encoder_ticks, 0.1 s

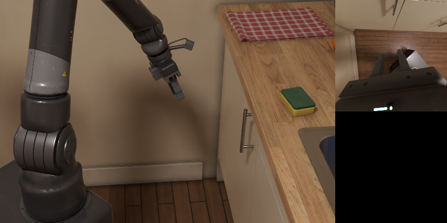R joints -27 20 -19 123 -27 31 60, 542 13 366, 21 -31 -93, -49 -85 17, 36. Camera -480 -830 1260, 61 53 -59, 65 -76 -1
1738,2276,1830,3447,1739,2404,2736,36

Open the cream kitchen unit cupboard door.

1691,2356,1731,3446,1640,2295,2866,36
